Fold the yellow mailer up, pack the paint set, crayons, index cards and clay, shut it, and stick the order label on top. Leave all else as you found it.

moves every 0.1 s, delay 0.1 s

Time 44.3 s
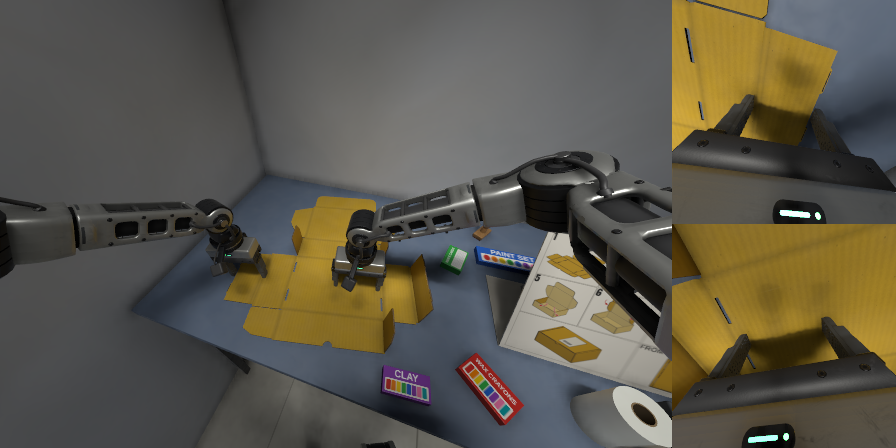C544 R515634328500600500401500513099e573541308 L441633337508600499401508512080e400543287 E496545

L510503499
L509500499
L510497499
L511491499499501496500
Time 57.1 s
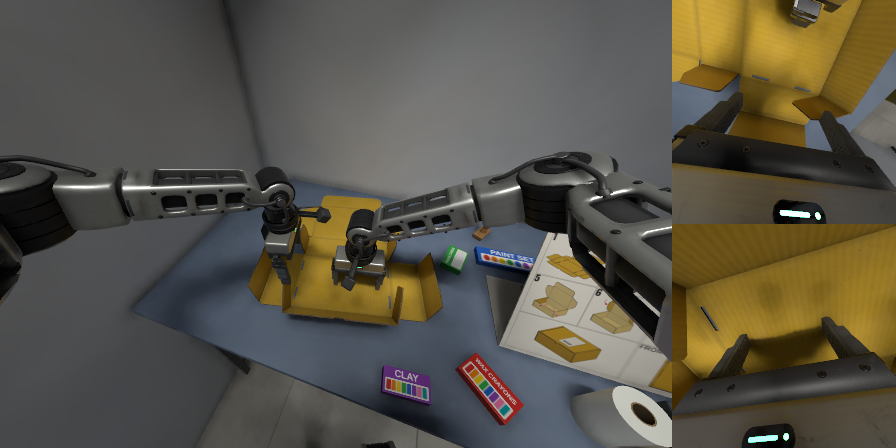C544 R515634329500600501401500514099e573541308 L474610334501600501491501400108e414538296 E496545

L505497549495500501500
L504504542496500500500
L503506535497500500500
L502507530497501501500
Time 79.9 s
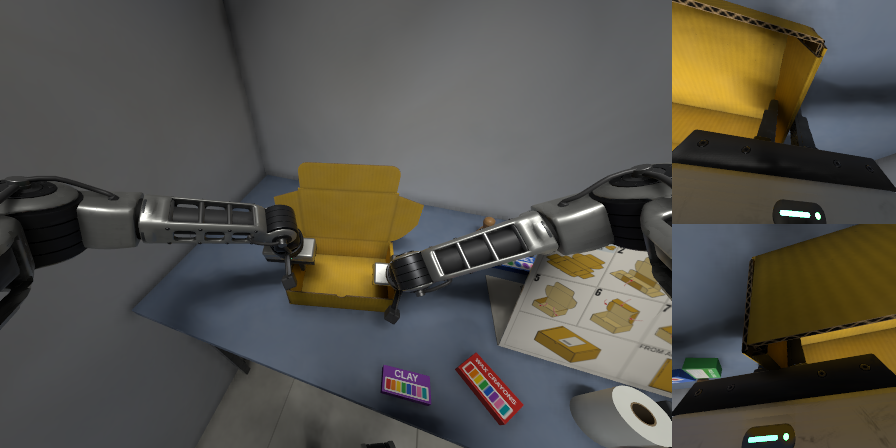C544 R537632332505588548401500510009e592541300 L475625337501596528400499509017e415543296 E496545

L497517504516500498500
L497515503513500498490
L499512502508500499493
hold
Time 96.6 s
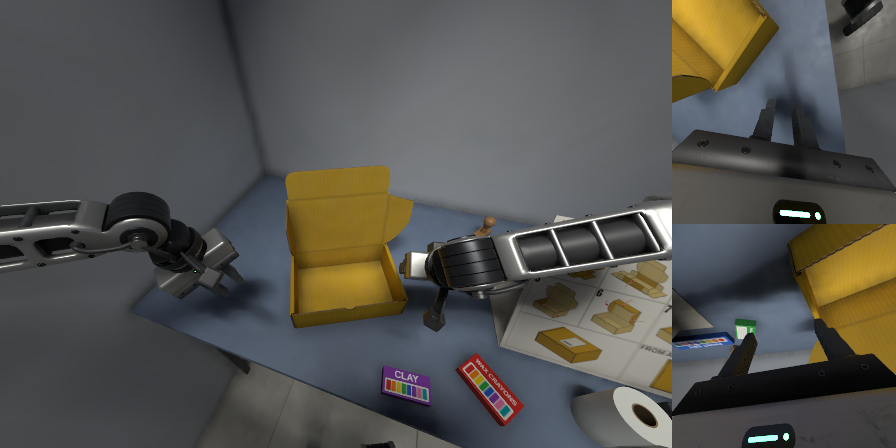C544 R550605320512585551402503519080e610532286 L447602308517598513423521439024e379531264 E496545

R520501515501518499500 L469504483499513514500
R520501515501518499500 L471503484499512513500
R521501514501518498500e496499504 L483502490500507508500
R521502513502518498500e497498504 L494500497500502503500
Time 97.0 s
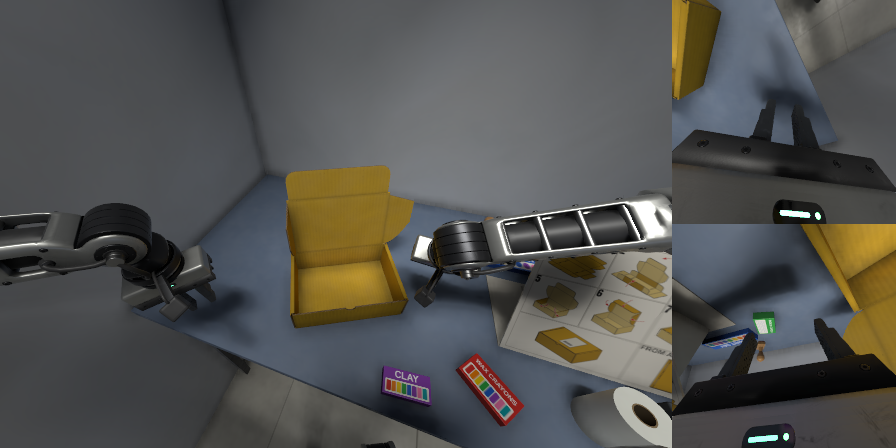C544 R559605327528584547411504545080e610532287 L434604301500599510412505454024e376529258 E496545

R522502512502518498500
R523502511501518498500
R523502510501518499500 L501501500
R524503509501518499500
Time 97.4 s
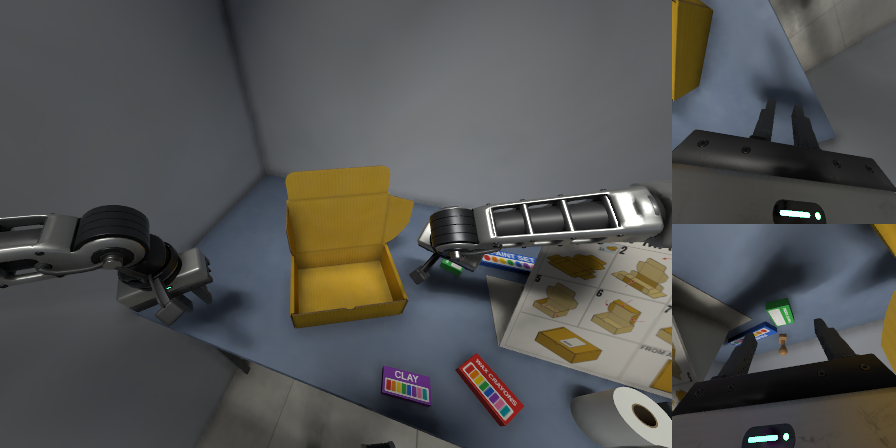C544 R568606331540582540424505565080e609532288 L434604301499599510411504454024e376529257 E496545

R524503509501518498500
R524503510502517498500
R523503510502517498500
R524503510501518498500
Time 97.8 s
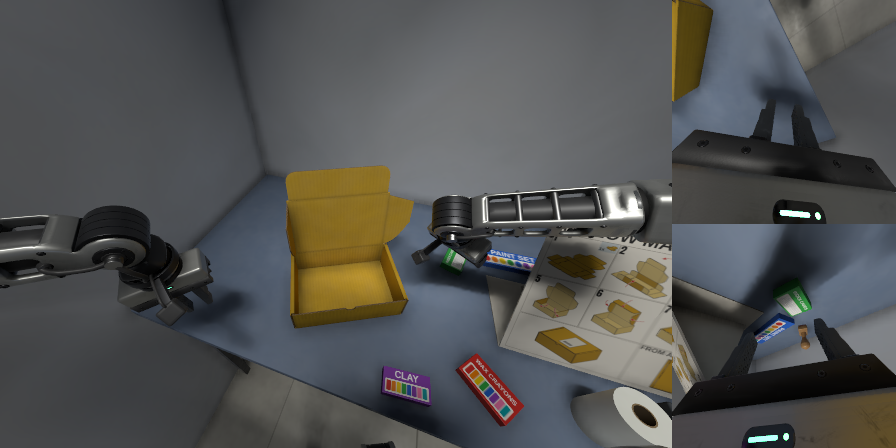C544 R580608336553580528447505585080e608534288 L434604301499599510411504454024e376529258 E496545

R523503509501518499500
R524502509502518499500
R524502510502518498500
R524503510501518498500
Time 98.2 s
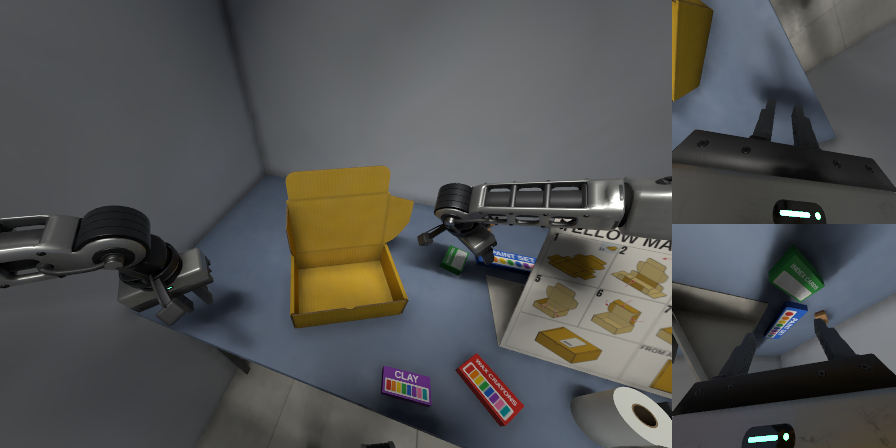C544 R590609340560579514472504596080e607535289 L434604301499599510411504454024e376529258 E496545

R523503510501518498500
R523503509501517498500
R523503509502517499500
R524503510502518499500
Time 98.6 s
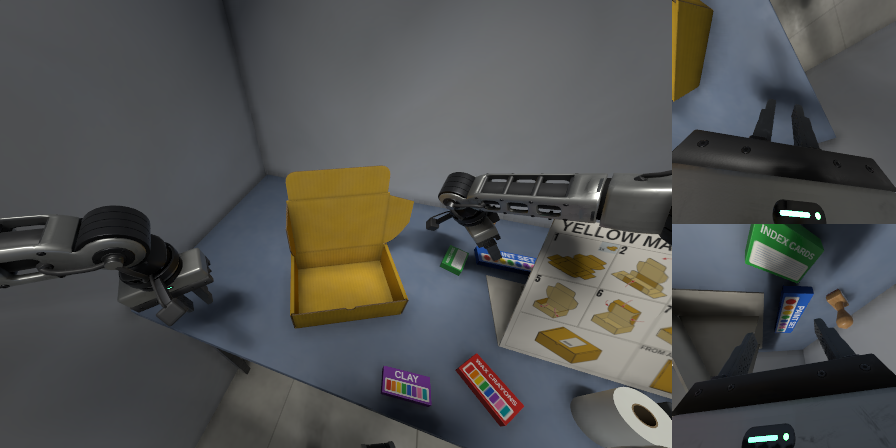C544 R600610344564577498499503600080e604537292 L434604301499599510411504454024e376529258 E496545

R523503510501518498500
R521507509501517498500
R518519507502514499500
R515530505501510499500
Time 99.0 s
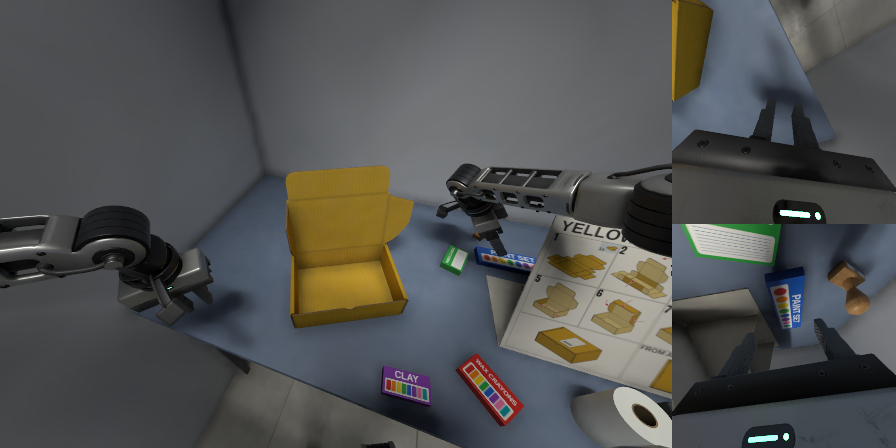C544 R610613348563576483525501597080e599540295 L434604301499599510411504454024e376529258 E496545

R509522503
R503508502
R500500501501500500500
hold
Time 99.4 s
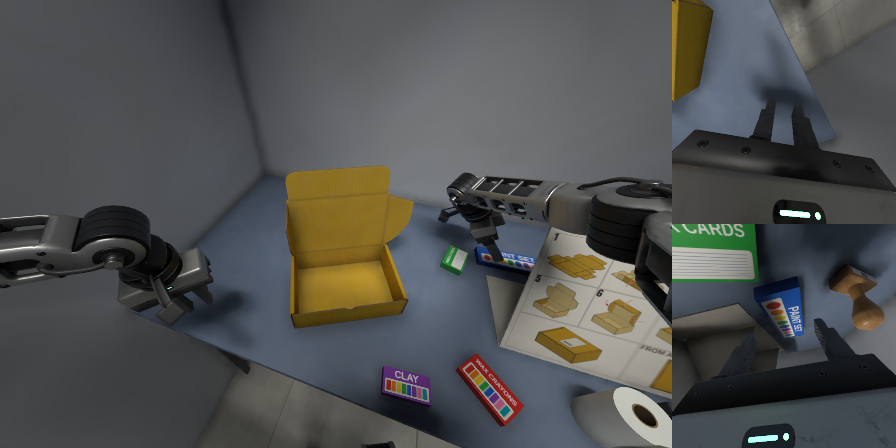C544 R613620349562575479531500595080e593546298 L434604301499599510411504454024e376529258 E496545

R500503500
R501514503500498500500
R502525504
R501529503500498500500
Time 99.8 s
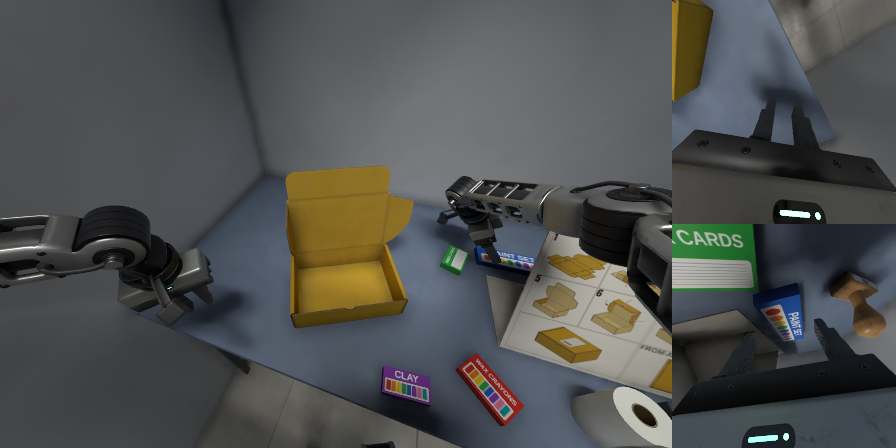C544 R613624350562576480530500595080e592548298 L434604301499599510411504454024e376529258 E496545

R500525501
R500515501
hold
R500500500
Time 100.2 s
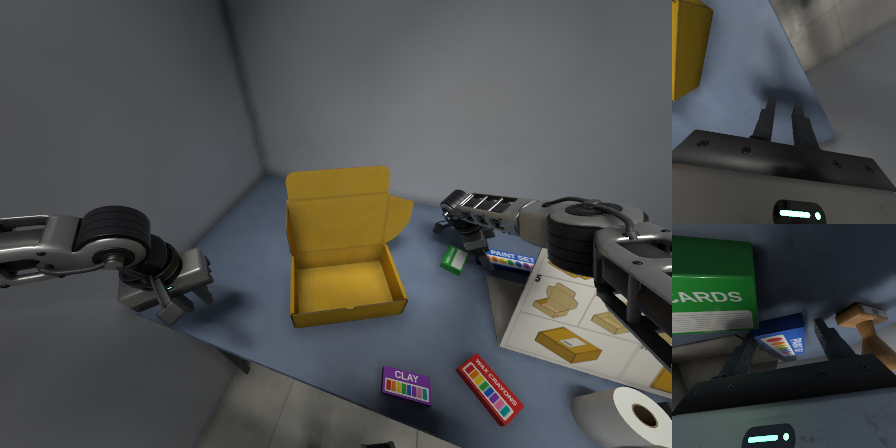C544 R613633350563575481529500596080e586554299 L434604301499599510411504454024e376529258 E496545

R500500500500500500460
R500500500500500500460
R500500500500500500460
R500500500500500500490
